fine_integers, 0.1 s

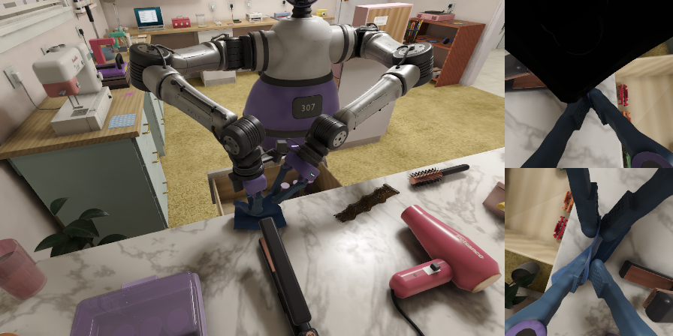R 538 -291 228, -1 9 -100, 98 19 1, 2. L 523 -233 235, 18 -69 -71, -97 -25 -1, 1. Camera 971 -383 694, -78 16 -61, 23 97 -3
53821,-29113,22806,-19558,-23744,-1056,151,52340,-23251,23531,20026,-15575,8365,141

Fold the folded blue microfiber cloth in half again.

53797,-28566,22556,-19872,-23493,-1069,0,52531,-22553,23331,19903,-15689,8315,259
